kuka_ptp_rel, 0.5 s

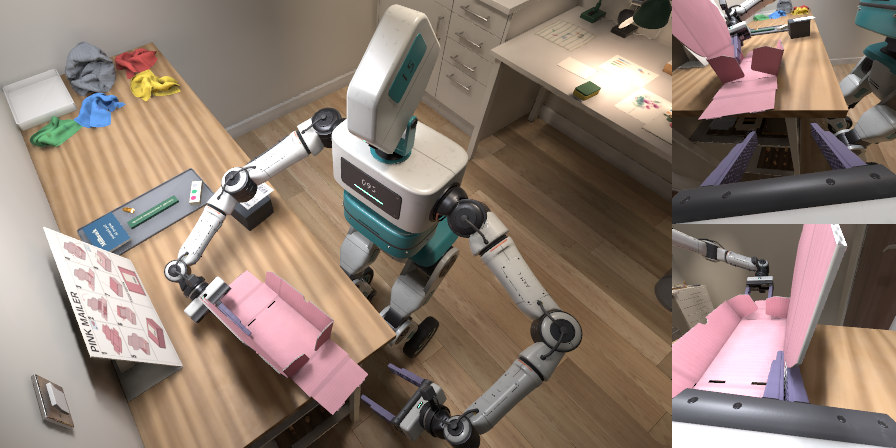R joints 70 23 -88 36 -24 77 -94, 581 -57 39, -10 93 -35, 98 4 -17, 3. L joints 46 73 -62 84 -43 73 -98, 423 298 23, 1 -82 -58, -100 -2 0, 97. Torso joints 300. Base. Camera 701 454 1157, -41 -43 -81, -70 72 -3

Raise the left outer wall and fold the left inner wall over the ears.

R: PTP_REL {A1 1.68, A2 1.29, A3 -2.04, A4 4.42, A5 -2.64, A6 -3.69, A7 2.75}
R: GRIP(0.0)
L: PTP_REL {A1 -1.48, A2 3.10, A3 2.45, A4 13.08, A5 -5.51, A6 -10.57, A7 -8.27}
L: GRIP(105.6)
